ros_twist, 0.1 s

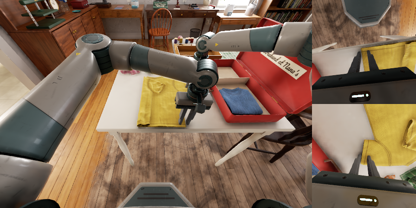R 690 -208 14, 4 6 -100, 53 85 7, 25. L 437 -132 14, 0 7 -100, 0 100 7, 24. Base. Head 0 48. Camera 134 -2 476, 67 0 -75, 0 -100 0

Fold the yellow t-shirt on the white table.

right_twist: {linear: {x: 0.000, y: 0.000, z: 0.000}, angular: {x: 0.00, y: 0.00, z: 0.00}}
right_gripper: {position: 0.022}
left_twist: {linear: {x: 0.000, y: 0.000, z: 0.000}, angular: {x: 0.00, y: 0.00, z: 0.00}}
left_gripper: {position: 0.021}
cmd_vel: {linear: {x: 0.000, y: 0.000}, angular: {z: 0.00}}
head: {pan: 0.00, tilt: 0.00}
